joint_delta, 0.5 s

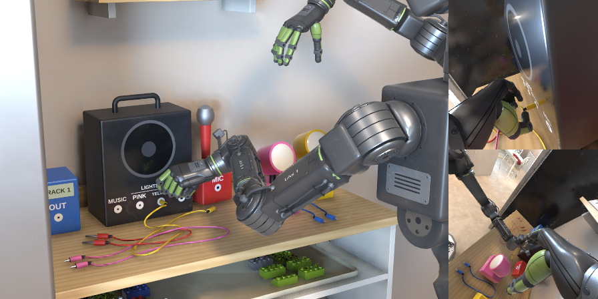R joints 112 17 -74 62 122 -87 -38, 496 1 413, 6 3 -100, -5 100 3, 96, tips 15 -12 123, 21 106 124, 4 106 126, -12 107 121, -28 104 102. L joints 46 16 -37 73 -25 -97 105, 648 304 65, 46 25 -85, -12 -94 -33, 13, tips 18 -27 106, 17 -67 108, 6 -43 74, -10 -40 66, -21 -39 58. Torso joints 459. Base. Camera -811 1146 627, 80 -55 -25, -57 -82 0

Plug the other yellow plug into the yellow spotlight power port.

R500499500499500500499500t500500500i500501500m500500500r500500500l500499500 L449540507707616477367499t500500500i500500500m500500500r500500500l500500500
